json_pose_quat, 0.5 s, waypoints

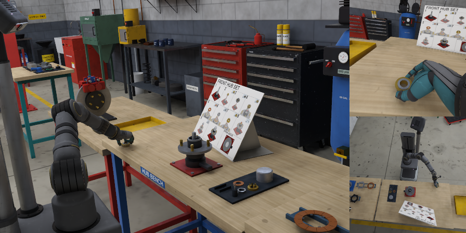R 434 529 17, 17 59 -79, 96 -26 1, 25, tips 13 13 105, 13 63 105, 5 37 55. Base. Camera -144 -1150 639, 43 86 -28, 88 -47 -7
{"arm": {"position": [0.434, 0.529, 0.017], "rotation": [0.196, -0.751, -0.574, -0.260], "gripper": 0.025, "thumb": [0.013, 0.013, 0.105], "index": [0.013, 0.063, 0.105], "middle": [0.005, 0.037, 0.055]}, "base": [0.000, 0.000, 0.000]}

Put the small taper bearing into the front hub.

{"arm": {"position": [0.452, 0.481, 0.075], "rotation": [0.183, -0.776, -0.541, -0.269], "gripper": 0.011, "thumb": [0.014, 0.024, 0.103], "index": [0.014, 0.052, 0.103], "middle": [0.005, 0.038, 0.053]}}
